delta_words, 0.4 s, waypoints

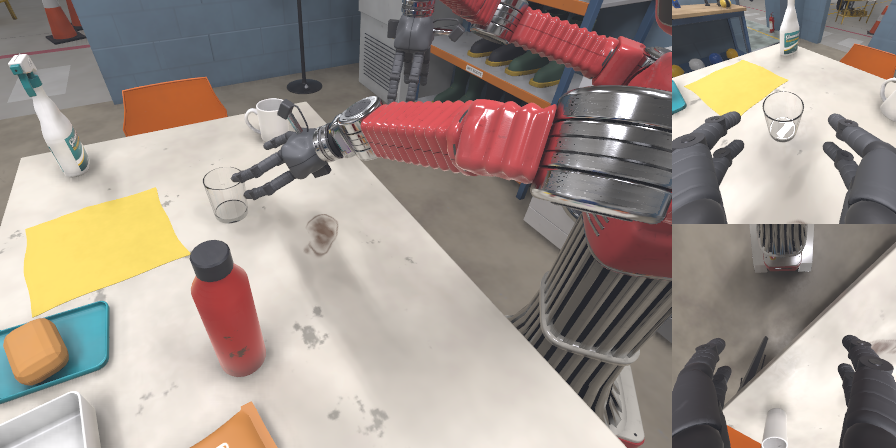R 150 336 796, 0 100 0, -35 0 -94, 126, tips 18 -74 147, 18 74 147, -18 74 147, -18 -74 147. L -145 398 602, -81 50 31, 35 0 94, 98, tips 19 57 146, 18 -57 147, -18 -56 147, -18 56 146. Camera 532, -1 67 75, 100 1 0

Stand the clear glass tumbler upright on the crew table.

R right 0 tipaway 0r500500500 L left 26 down 38 away 9 tipaway 0 close 3t500498500i500501500m500501500r500499500
